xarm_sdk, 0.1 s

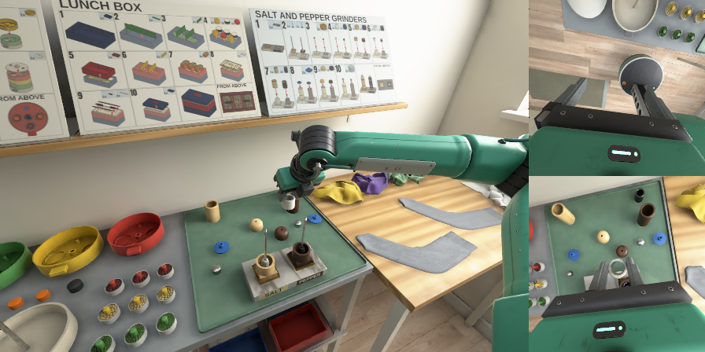R 576 -283 216, 50 -1 -87, 0 -100 1, 34. L 335 382 336, 0 0 -100, 0 -100 0, 110. Base. Head -22 30. Camera 138 -34 567, 80 -32 -50, -37 -93 0
right.set_servo_cartesian([575.9, -282.5, 216.1, 179.5, -29.8, 0.3])
right.set_gripper_position(266)
left.set_servo_cartesian([335.5, 382.1, 335.8, 180.0, 0.2, 0.1])
left.set_gripper_position(850)
base.move(0.0, 0.0, 0.0)
head.move(-21.9, 30.0)

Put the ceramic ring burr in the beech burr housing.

right.set_servo_cartesian([540.8, -235.1, 247.0, 179.5, -29.4, 0.2])
right.set_gripper_position(10)
left.set_servo_cartesian([335.1, 382.2, 335.8, 180.0, 0.2, 0.1])
base.move(0.0, -0.1, 0.0)
head.move(-21.9, 30.1)
